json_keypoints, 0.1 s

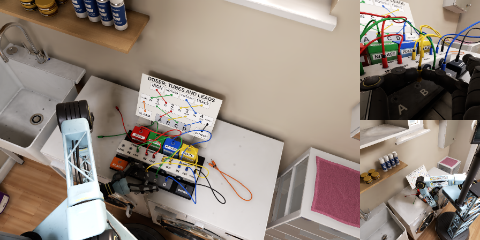R 428 191 75, 92 -39 -1, -39 -92 1, 3, tips 0 -15 158, 30 95 176, 0 11 161, -30 95 176. Base. Camera 169 -161 1401, 39 28 -88, 64 -76 5
{"arm": {"points": [317.5, 237.7, 76.0, 432.7, 202.1, 75.1, 423.8, 180.9, 75.3], "thumb": [0.0, -15.1, 158.5], "index": [30.3, 94.9, 175.8], "middle": [0.0, 11.3, 160.6], "ring": [-30.3, 95.1, 176.0]}, "base": [0.0, 0.0, 0.000]}

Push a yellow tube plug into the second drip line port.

{"arm": {"points": [319.7, 239.5, 70.8, 434.3, 202.5, 70.9, 426.5, 184.0, 71.0], "thumb": [0.0, -0.1, 148.4], "index": [30.3, 94.7, 175.9], "middle": [0.0, -12.6, 143.6]}}
